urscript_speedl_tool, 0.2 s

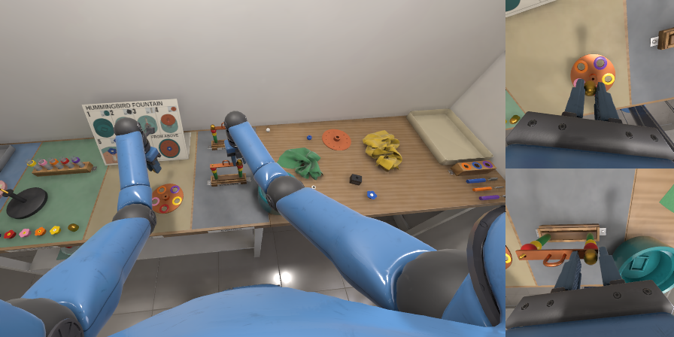R -58 731 535, 0 100 0, 97 0 26, 33. L -401 717 489, 0 100 0, 94 0 -33, 21. Base. Camera 891, 0 83 56, 100 0 0

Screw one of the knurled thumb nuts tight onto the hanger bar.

speedl(in_tool([0.001, 0.000, -0.003, 0.00, 0.00, 0.00]), a=5) # right
rq_move(255) # right
speedl(in_tool([0.000, 0.000, 0.000, 0.00, 0.00, 0.00]), a=5) # left
rq_move(254) # left
set_base([0.000, 0.000, 0.00])
